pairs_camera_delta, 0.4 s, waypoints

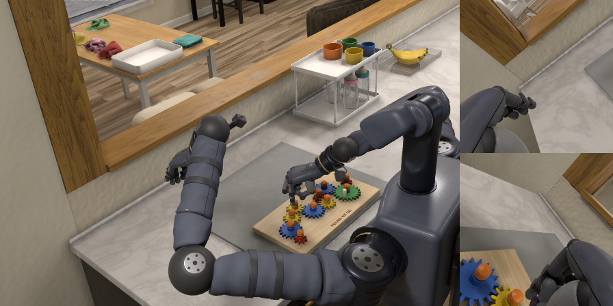R 190 145 1691, -17 84 52, -99 -16 -5, 0, tips 21 44 80, 17 48 125, 6 43 75, -10 40 67, -22 39 60. L -82 78 1405, 9 85 52, 72 31 -63, 96, tips 15 12 123, 21 -106 124, 4 -106 125, -13 -107 122, -28 -104 102. Base. Camera 1109, -10 -85 -52

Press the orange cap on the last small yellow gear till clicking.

R: position x=+0 y=+21 z=+6 rotation rx=-0.2 ry=-0.6 rz=-0.4 thumb thumb_x=+0 thumb_y=+0 thumb_z=+0 index index_x=+0 index_y=-1 index_z=+0 middle middle_x=+0 middle_y=+0 middle_z=+1 ring ring_x=+0 ring_y=+0 ring_z=+0 little little_x=+0 little_y=+0 little_z=+0 | L: position x=+0 y=+0 z=+1 | base forward=+0 left=+0 turn_left=+0.0
